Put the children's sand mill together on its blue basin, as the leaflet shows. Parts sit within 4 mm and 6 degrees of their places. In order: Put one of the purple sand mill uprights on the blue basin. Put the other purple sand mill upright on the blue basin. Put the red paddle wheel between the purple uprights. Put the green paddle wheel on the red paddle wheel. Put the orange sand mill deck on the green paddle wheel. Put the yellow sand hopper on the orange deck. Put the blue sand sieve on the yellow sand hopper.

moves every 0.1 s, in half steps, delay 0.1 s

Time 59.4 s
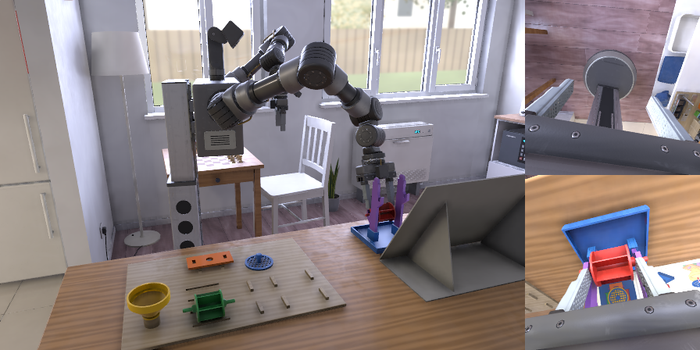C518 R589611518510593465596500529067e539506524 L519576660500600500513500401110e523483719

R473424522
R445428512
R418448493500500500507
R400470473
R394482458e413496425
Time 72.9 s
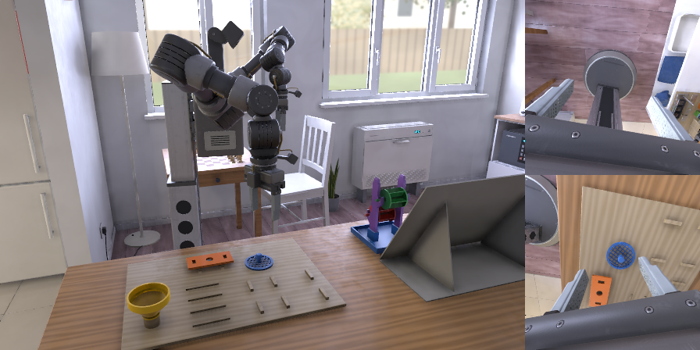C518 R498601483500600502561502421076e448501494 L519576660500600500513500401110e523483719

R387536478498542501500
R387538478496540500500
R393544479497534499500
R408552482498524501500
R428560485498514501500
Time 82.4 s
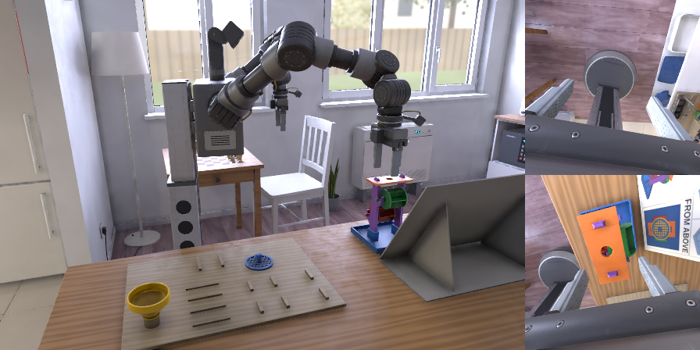C518 R585579506500600501527501404076e523493517 L519576660500600500513500401110e523483719

R398504435496536502500
R398506435494542501500
R399510437494546501500e411508451
R399514437494546501500e414500465
R399514437494548501500e417498473
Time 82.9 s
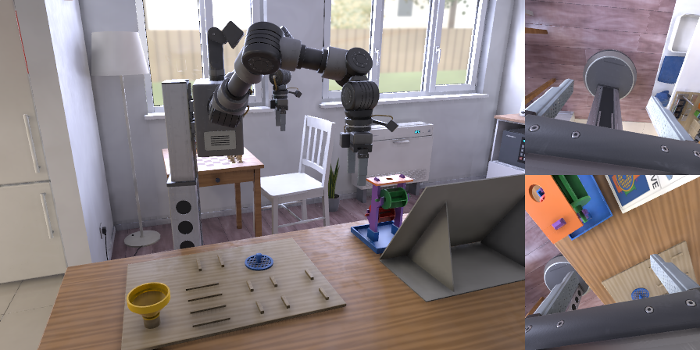C518 R560580491500600497497497400108e500495501 L519576660500600500513500401110e523483719

R396516436494548501500e415504474
R396516436493548499500e417498482
R398518435493546499500e420498487
R398516435493546499500e422500491
R399516437495546498500
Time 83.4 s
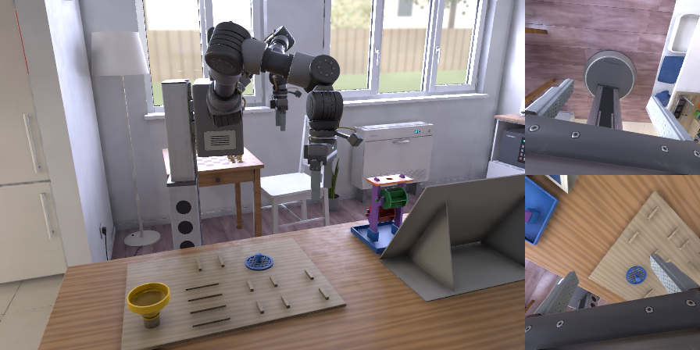C518 R535584475499600492458492410108e479495495 L519576660500600500513500401110e523483719

R399514437492546498500
R399516437492546498500
R399516437492546498500
R399516437493546495500
R398516435493546495500
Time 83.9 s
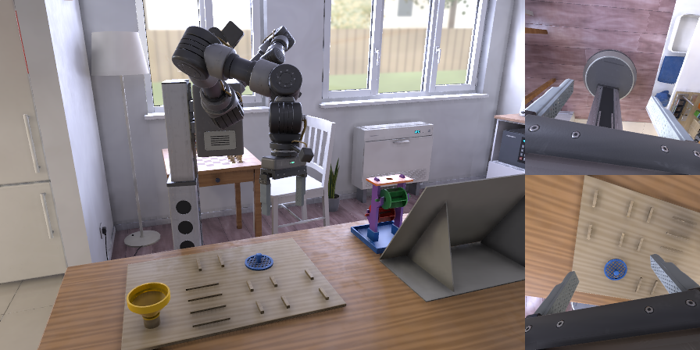C518 R510588460497599488426490434108e460497494 L519576660500600500513500401110e523483719

R398516435493546495500
R398516435493546495500
R400516439493546495500
R399516437493546495500
R399516437492546493500
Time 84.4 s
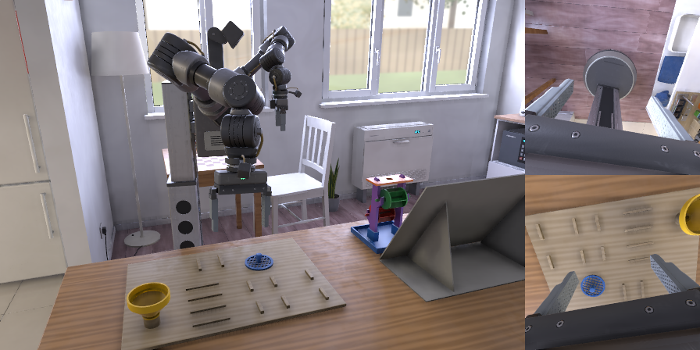C518 R485593444496599483406491468108e445501495 L519576660500600500513500401110e523483719

R399514437492546493500
R399514437492546493500
R399516437492544493500
R399520437492538493500
R403526440493530495500
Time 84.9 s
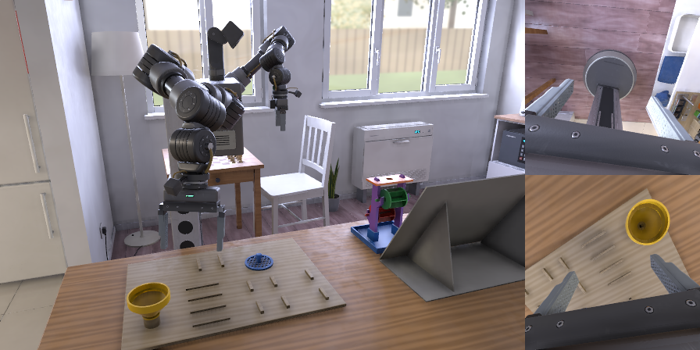C518 R459597428495598479400496508108e436508495 L519576660500600500513500401110e523483719

R415538446495520496500
R433546457496510497500
R461546476
R485536490
R499518498
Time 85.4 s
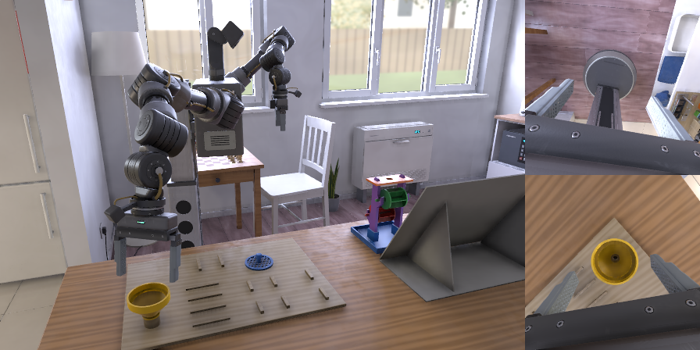C518 R440606417495597477403500523108e433519492 L519576660500600500513500401110e523483719

R503506501
hold
hold
hold
R500508500500502500500
R501520502
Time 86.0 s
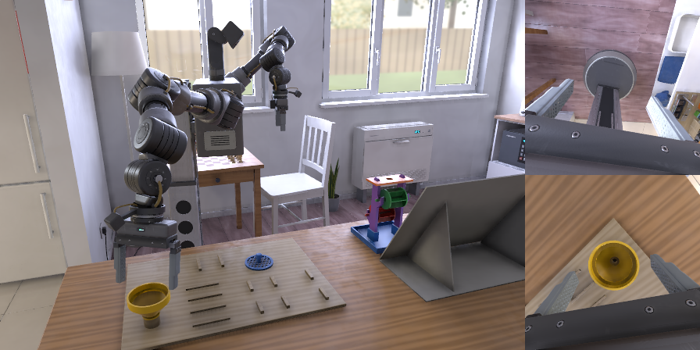C518 R440609416495597476403500523108e433520491 L519576660500600500513500401110e523483719

R501536502
R500546500
R499542498501500502500
R499528498
R500512500
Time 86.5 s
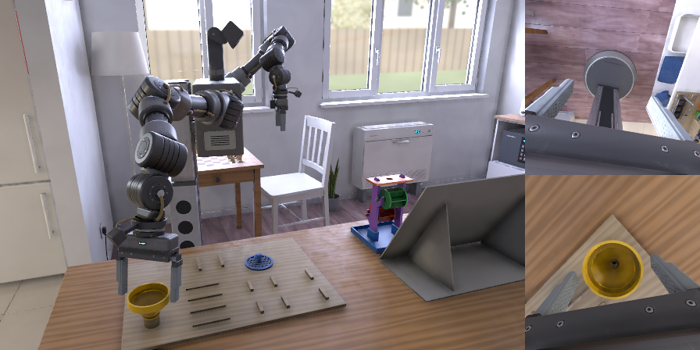C518 R440617416494597477403500524108e433526490 L519576660500600500513500401110e523483719

R501504502
hold
R501500502500500500462
hold
hold
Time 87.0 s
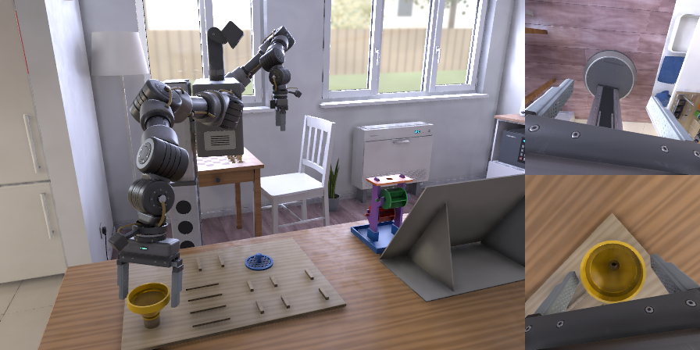C518 R440619416494597477403499524108e434527489 L519576660500600500513500401110e523483719

hold
R498498501
hold
hold
hold
R500482500
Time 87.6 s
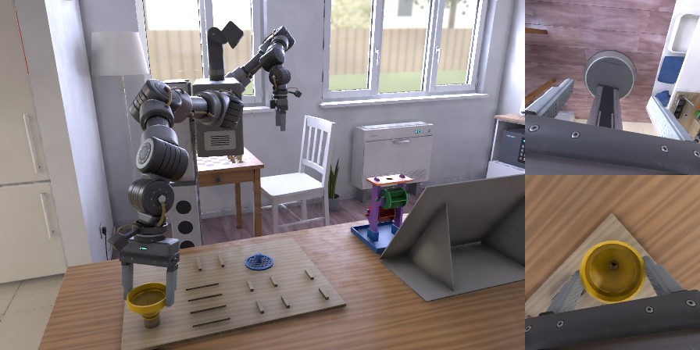C518 R440619416494597477403499524085e434527489 L519576660500600500513500401110e523483719

R501462502
R507436505
R518418513502498499500
R542418527504492498500
R570432544504484500500
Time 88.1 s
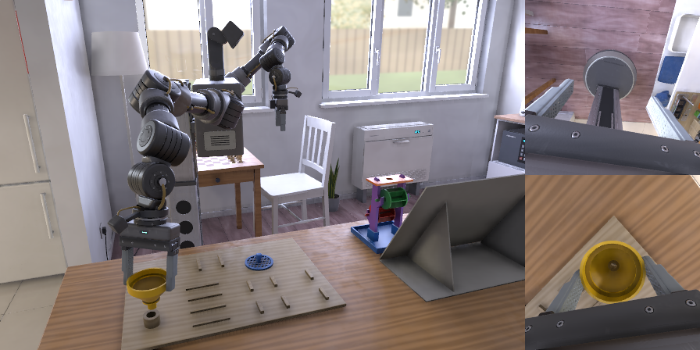C518 R442608417494597477403499524085e434520491 L519576660500600500513500401110e523483719

R590450555506476499500e509444516
R600464561509470500500
R602472565511466499500
R605474565510464497500
R604474564510464497500
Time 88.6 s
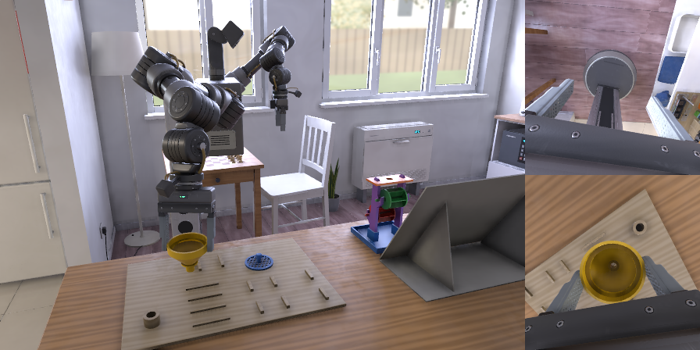C518 R463595430498598481400499503085e436507495 L519576660500600500513500401110e523483719

R604474564510464497500
R604474564509464495500
R604474564507464496500
R605474565506464494500
R604474564506464494500
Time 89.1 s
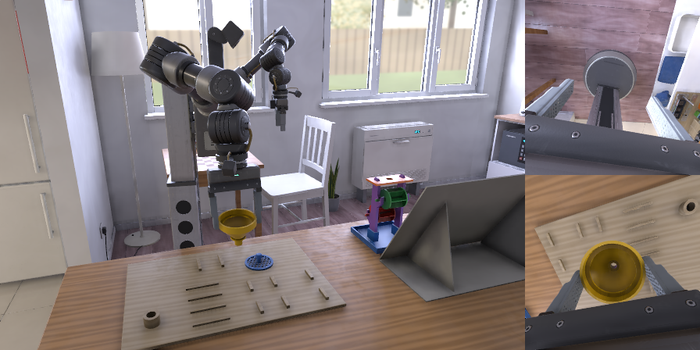C518 R488589445505599488404502473085e442502495 L519576660500600500513500401110e523483719

R602474565506466494500
R604474564506464494500
R605474565505464493500e550490495
R604474564505464493500
R604472564505466493500
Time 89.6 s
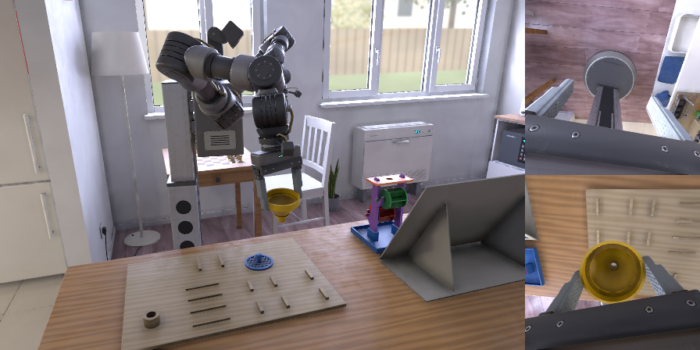C518 R514582461512599495417508445085e453499494 L519576660500600500513500401110e523483719

R604472564504464491500
R602472565502464492500
R602472565502466492500
R601472563501466490500
R604472564503466489500e567490509
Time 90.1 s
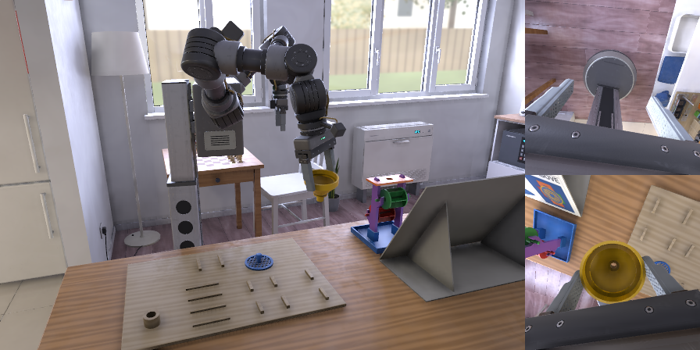C518 R540576477518598502437514423085e468498493 L519576660500600500513500401110e523483719

R604472564502466487500e570484514
R605472565500466488500
R604474564500466488500
R604476564500468488500
R604480564500476491500
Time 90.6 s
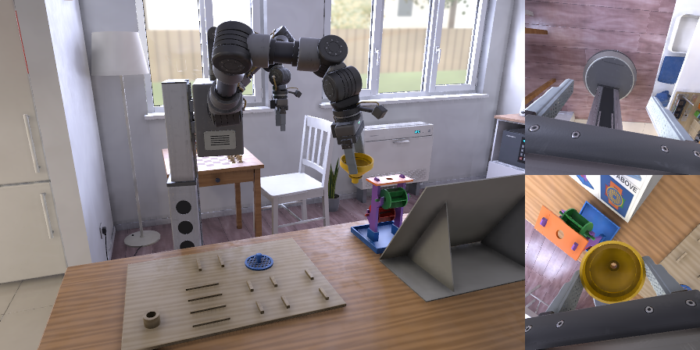C518 R565569492525596510463519409085e486494497 L519576660500600500513500401110e523483719

R601486563500484491500
R593500556
R578512546
R549522527
R523524512
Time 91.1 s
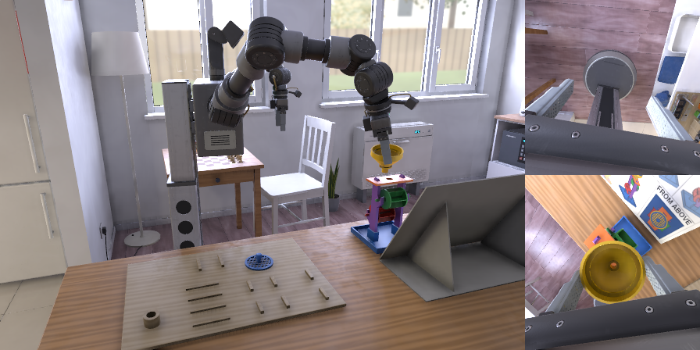C518 R589568507528595513476520405085e505492505 L519576660500600500513500401110e523483719

R505516502
R499506498500500500500
R497500499
hold
hold
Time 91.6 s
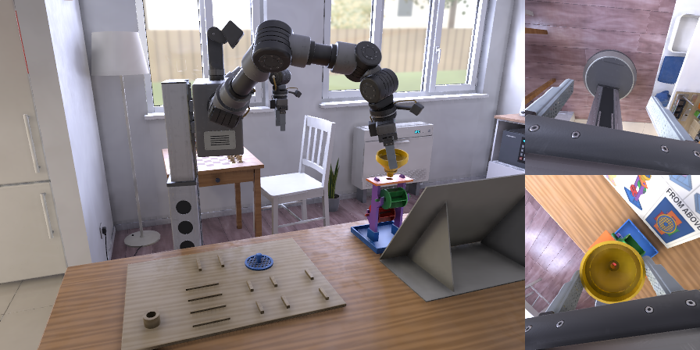C518 R592572508528595514476520405085e508494506 L519576660500600500513500401110e523483719

R499502498
R499506498
R499510498
R499512498
R498510496
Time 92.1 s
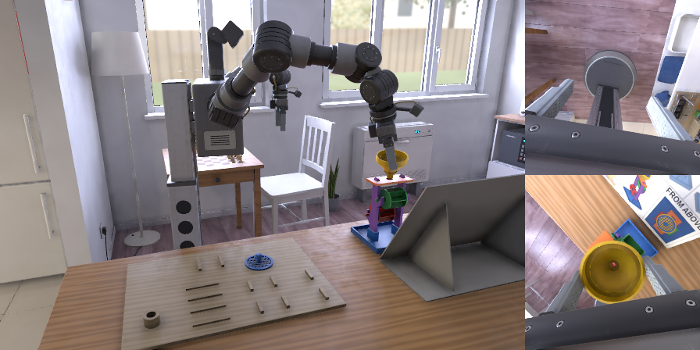C518 R592573508528595513476520405085e509494505 L519576660500600500513500401110e523483719

R498510496496500500500
R499506503492500502500
R501504506488500502500
R503502510484500504500
R502504508484500504500
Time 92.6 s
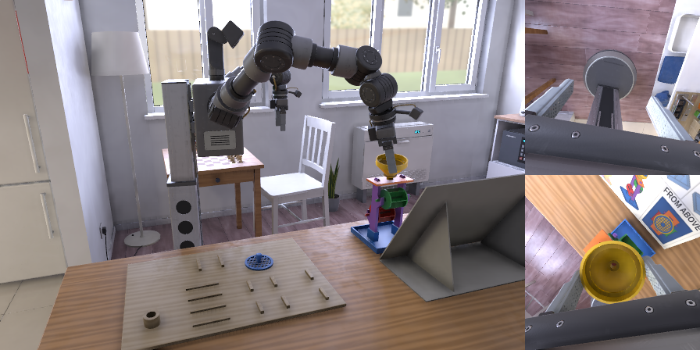C518 R591575508527596509476516404085e510494506 L519576660500600500513500401110e523483719

R500504509484500504500
R500504509484500504500
R502502508486500503500
R501506506489500501500
R500508504
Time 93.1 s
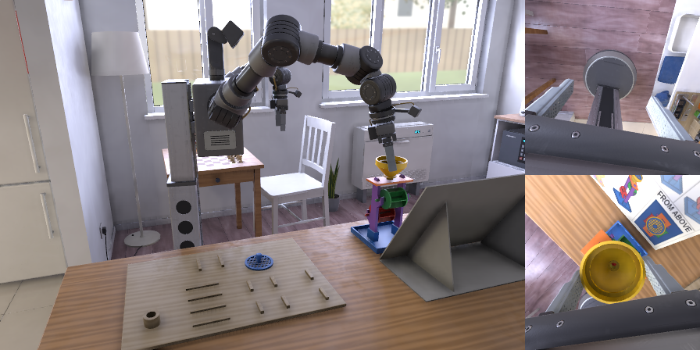C518 R592576510523597496476501403085e515490512 L519576660500600500513500401110e523483719

R500512500
R499510498
hold
hold
hold
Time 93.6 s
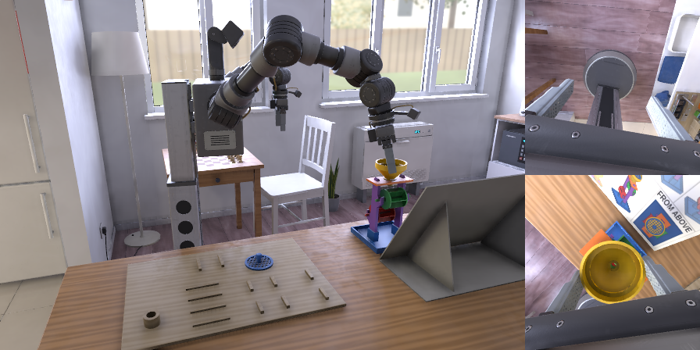C518 R592578510523597494476499403085e515490513 L519576660500600500513500401110e523483719

hold
R500502500498500501519
hold
hold
hold
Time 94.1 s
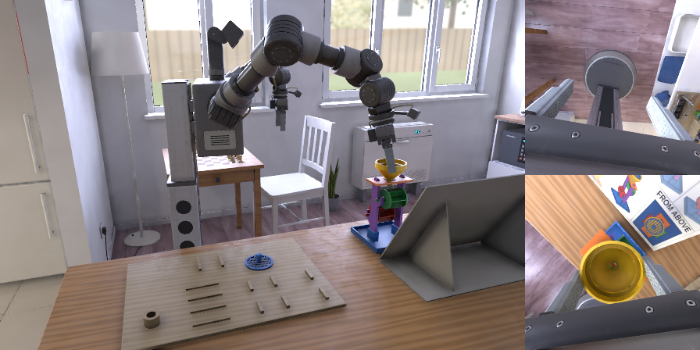C518 R592578510523597493476499403085e516490513 L519576660500600500513500401110e523483719

hold
hold
hold
hold
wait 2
R496482502
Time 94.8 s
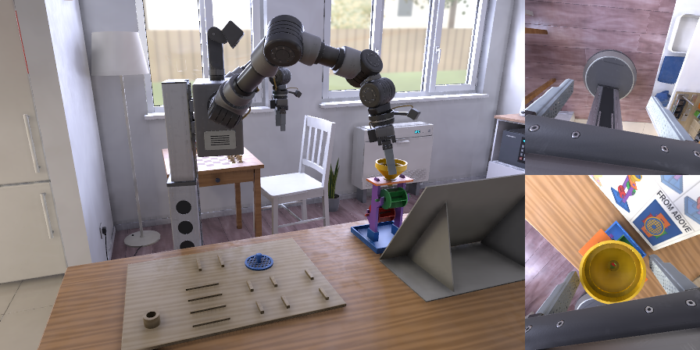C518 R592578510523597493476499403104e516490513 L519576660500600500513500401110e523483719

R489466501
R469448497e462470501
R446446489e442470491
R417460475504506503500e423480472
R396482464506512506460
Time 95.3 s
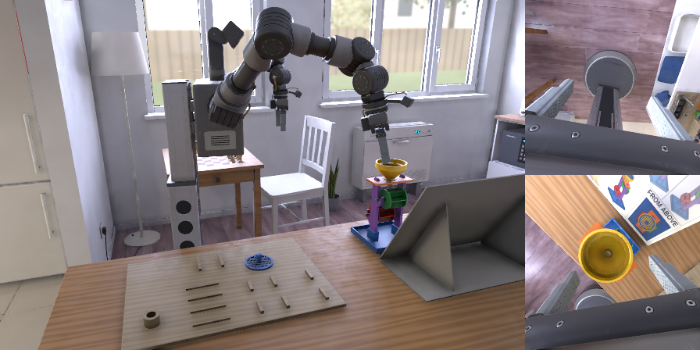C518 R585569509523597493475499403104e509486513 L519576660500600500513500401110e523483719

R386504455507514508460
R385518454507516508460
R387532457505518509460
R388542459505520509460
R392554462505520509500e425536464
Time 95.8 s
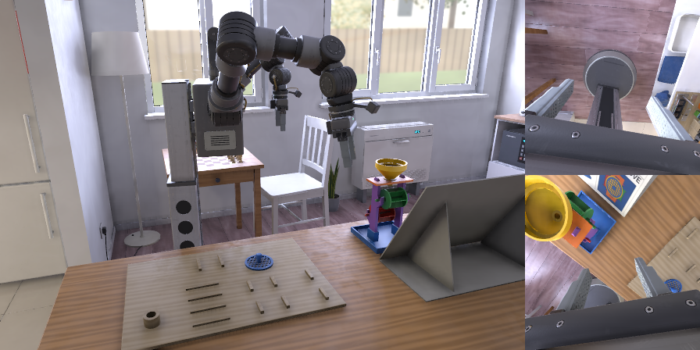C518 R557572498517598495463502407058e486489501 L519576660500600500513500401110e523483719

R395562460506518511500
R398566460504518511500
R399566462503518510500
R400566464503518510500
R400564464505518509500
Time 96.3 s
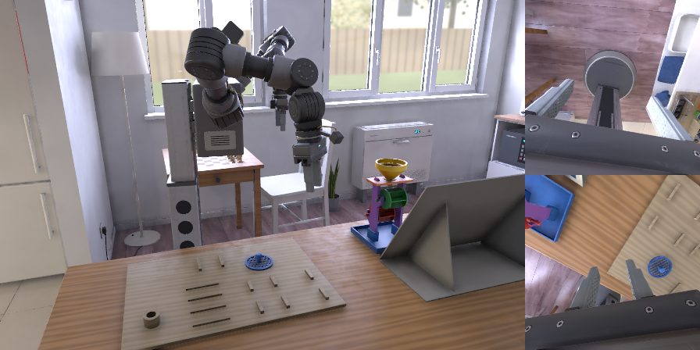C518 R532587489510599497449503414040e468498493 L519576660500600500513500401110e523483719

R400564464503520510500
R399566462503520510500
R402568463502518508500
R406570463502516508500
R419574469501512506500
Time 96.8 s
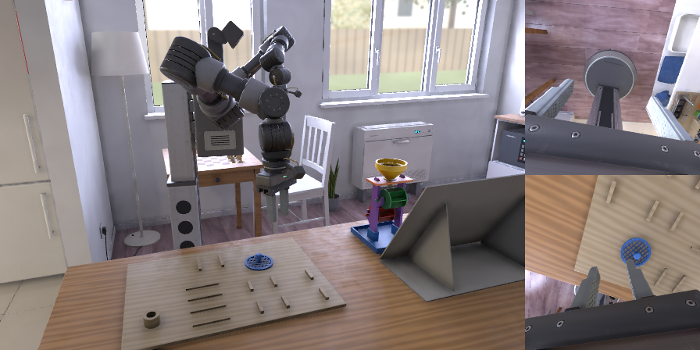C518 R507604480502600500436501424040e454502492 L519576660500600500513500401110e523483719

R436574476500508504500
R463562486
R485544494
R497522499
hold
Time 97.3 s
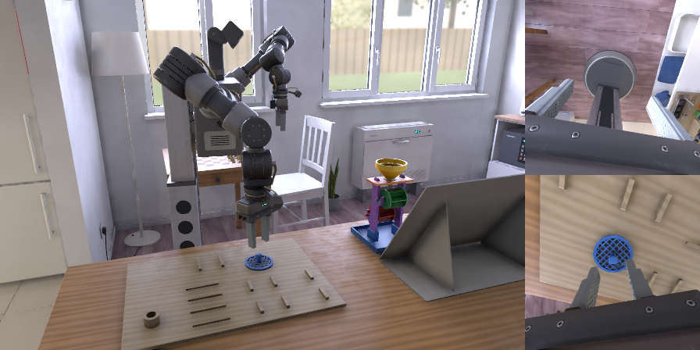C518 R497619476500600500432500427040e451508490 L519576660500600500513500401110e523483719

hold
hold
hold
R500510500500498500500
R500522500500496500500
R500536500500494500500
